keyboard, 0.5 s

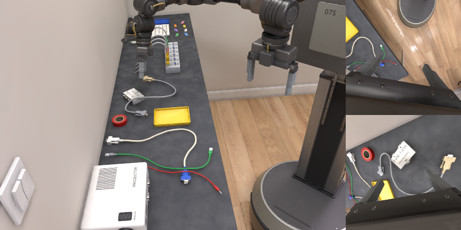R -181 699 1229, -12 96 -25, -1 25 97, 110. L 245 502 776, 0 100 0, 73 0 -68, 110. Camera 824, -4 61 79, 100 7 0

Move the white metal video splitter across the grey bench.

R> a27 r15 s12 i7 q22 j7
